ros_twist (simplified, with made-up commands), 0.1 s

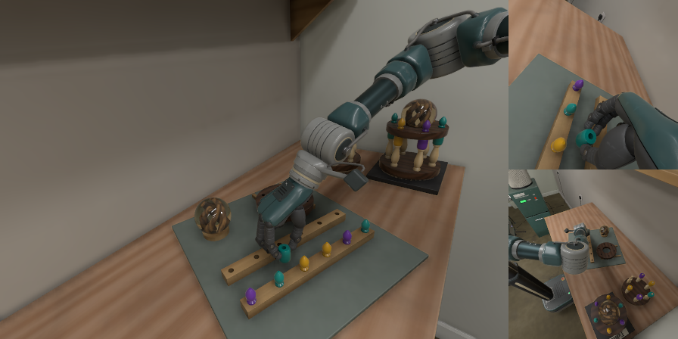R 499 -10 64, -1 0 -100, 54 84 -1, 19, tips 15 29 124, 24 63 126, 7 62 125, -10 41 61, -21 40 55. Base. Camera 300 300 421, 57 -70 -44, -80 -60 -9

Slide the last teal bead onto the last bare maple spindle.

twist: {linear: {x: 0.016, y: -0.108, z: 0.054}, angular: {x: 0.01, y: 0.00, z: -0.56}}
gripper: {position: 0.004}
thumb: {thumb_x: 0.000, thumb_y: 0.000, thumb_z: 0.000}
index: {index_x: 0.000, index_y: 0.000, index_z: 0.000}
middle: {middle_x: 0.000, middle_y: 0.000, middle_z: 0.000}
ring: {ring_x: 0.000, ring_y: 0.000, ring_z: 0.000}
little: {little_x: -0.003, little_y: 0.000, little_z: -0.012}
cmd_vel: {linear: {x: 0.000, y: 0.000}, angular: {z: 0.00}}
